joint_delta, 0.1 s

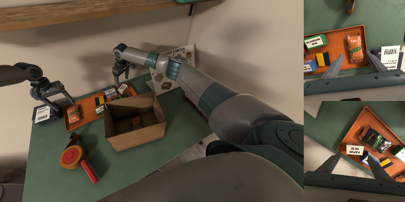R joints 74 13 -75 58 69 -77 6, 802 -56 909, 19 15 -97, -61 79 0, 97. L joints 100 38 -124 81 103 -63 46, 697 321 922, 2 0 -100, -14 99 0, 83. Torso joints 766. Base. Head -22 52. Camera 127 -27 1483, 57 -23 -79, -37 -93 0

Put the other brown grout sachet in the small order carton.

R500501500503500500501500 L481491499474505501495500 B500500500
